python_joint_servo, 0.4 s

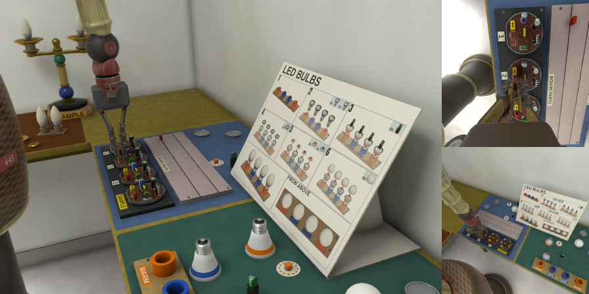R joints -50 27 51 94 -1 6 -67, 306 324 852, 0 0 -100, 89 46 0, 7. Torso joints 404. Base. Camera 735 -705 1286, -13 91 -39, 99 11 -6
arm.servo_j([-0.867, 0.478, 0.897, 1.647, -0.012, 0.112, -1.167])
arm.gripper.move(0.007)
torso.move(0.404)
base.move(0.000, 0.000, 0.000)

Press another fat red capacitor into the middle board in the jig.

arm.servo_j([-0.869, 0.513, 0.907, 1.622, -0.022, 0.092, -1.156])
arm.gripper.move(0.000)
